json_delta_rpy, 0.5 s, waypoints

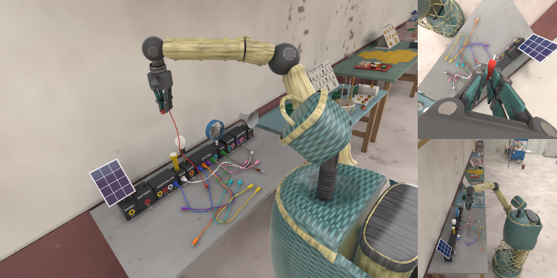R 689 100 594, 7 2 -100, 89 46 7, 12. Base. Camera -153 532 976, 68 -51 -52, -66 -74 -14

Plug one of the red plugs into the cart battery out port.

{"arm": {"position": {"x": -80.7, "y": 118.5, "z": -145.8}, "rotation": {"roll": 0.2, "pitch": 2.6, "yaw": -17.3}, "grip": 0.00}, "base": {"forward": 0.2, "left": 0.0, "turn_left": 0.0}}
